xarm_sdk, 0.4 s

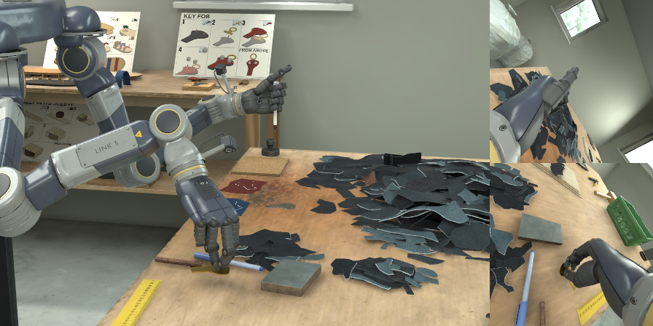R 562 -386 42, 0 0 -100, 76 -65 0, 2, tips 16 38 124, 24 54 125, 7 56 125, -10 43 56, -22 42 51. L 551 374 207, 58 -77 27, -78 -62 -7, 0, tips 66 -94 80, 23 -47 59, 5 -44 53, -12 -42 47, -29 -42 45. Base. Camera 851 -1585 532, -19 95 -25, 98 20 0
right.set_servo_cartesian([562.1, -385.9, 42.1, -179.7, 0.0, 49.8])
right.set_gripper_position(20)
right.move_thumb(15.7, 37.6, 123.7)
right.move_index(23.7, 53.8, 125.2)
right.move_middle(6.5, 55.9, 125.2)
right.move_ring(-10.3, 43.1, 55.8)
right.move_little(-21.9, 41.7, 51.0)
left.set_servo_cartesian([550.6, 374.5, 207.1, -14.0, -73.6, 141.8])
left.set_gripper_position(0)
left.move_thumb(66.5, -94.4, 79.8)
left.move_index(22.8, -47.0, 58.6)
left.move_middle(5.0, -44.0, 52.9)
left.move_ring(-12.0, -42.1, 46.7)
left.move_little(-29.4, -42.3, 44.7)
base.move(0.0, 0.0, 0.0)

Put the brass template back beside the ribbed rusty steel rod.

right.set_servo_cartesian([561.4, -385.5, 18.6, -179.6, 0.0, 51.8])
right.set_gripper_position(0)
right.move_thumb(15.2, 45.1, 121.2)
right.move_index(23.2, 50.3, 123.6)
right.move_middle(6.0, 51.4, 123.3)
right.move_ring(-10.1, 42.5, 55.8)
right.move_little(-21.3, 41.2, 51.8)
left.set_servo_cartesian([550.7, 374.6, 207.1, -13.8, -73.6, 141.5])
left.move_thumb(64.4, -95.2, 79.8)
left.move_index(22.8, -48.2, 56.5)
left.move_middle(5.0, -45.9, 52.6)
left.move_ring(-12.1, -44.0, 45.9)
left.move_little(-29.8, -43.2, 44.6)
base.move(-0.1, 0.2, 0.0)
